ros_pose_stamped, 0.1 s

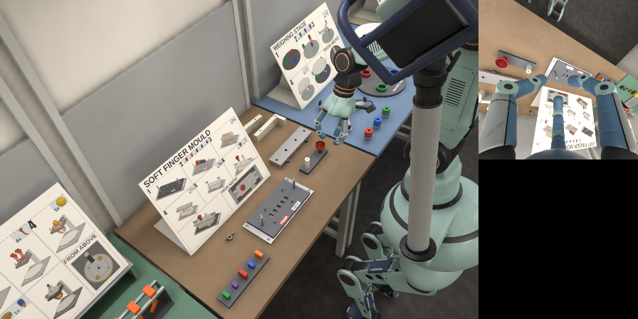R 246 52 250, 3 26 -96, 2 96 26, 38, tips 0 -29 146, 23 13 146, -23 13 146. Base. Camera -185 866 1146, 50 -47 -73, -77 -63 -12
pose: {position: {x: 0.2458, y: 0.0516, z: 0.2503}, orientation: {x: 0.012, y: 0.991, z: 0.132, w: 0.016}}
gripper: {position: 0.0383}
thumb: {thumb_x: 0.0000, thumb_y: -0.0292, thumb_z: 0.1464}
index: {index_x: 0.0226, index_y: 0.0131, index_z: 0.1457}
middle: {middle_x: -0.0226, middle_y: 0.0131, middle_z: 0.1457}
base: {forward: 0.0000, left: 0.0000, turn_left: 0.000}

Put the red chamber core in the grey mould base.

pose: {position: {x: 0.2461, y: 0.0760, z: 0.2422}, orientation: {x: -0.101, y: 0.988, z: 0.108, w: 0.036}}
gripper: {position: 0.0452}
thumb: {thumb_x: 0.0000, thumb_y: -0.0308, thumb_z: 0.1472}
index: {index_x: 0.0269, index_y: 0.0153, index_z: 0.1468}
middle: {middle_x: -0.0269, middle_y: 0.0153, middle_z: 0.1468}
base: {forward: 0.0001, left: -0.0001, turn_left: 0.000}
